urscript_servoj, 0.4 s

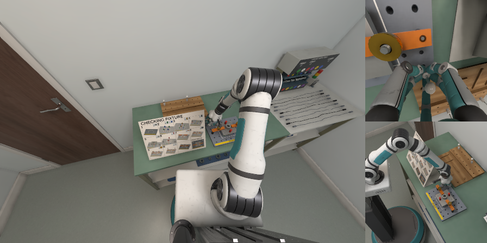R joints 10 44 104 25 35 -75, 587 -31 54, 4 23 -97, 70 68 19, 12, tips 0 -14 145, 13 -4 144, 8 11 145, -8 11 145, -14 -5 145. Torso joints 774. Base. Camera 16 186 861, 59 0 -81, 0 -100 0
servoj([0.1731, 0.7641, 1.8094, 0.4280, 0.6082, -1.3149])
rq_move(236)
set_thumb([0.000, -0.014, 0.145])
set_index([0.013, -0.004, 0.144])
set_middle([0.008, 0.011, 0.145])
set_ring([-0.008, 0.011, 0.145])
set_little([-0.014, -0.005, 0.145])
set_torso([0.774])
set_base([0.000, 0.000, 0.0000])

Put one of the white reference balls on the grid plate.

servoj([0.1674, 0.7855, 1.8039, 0.4237, 0.5887, -1.3096])
rq_move(237)
set_thumb([0.000, 0.007, 0.130])
set_index([-0.015, 0.005, 0.122])
set_middle([-0.010, -0.013, 0.123])
set_ring([0.010, -0.014, 0.121])
set_little([0.016, 0.004, 0.122])
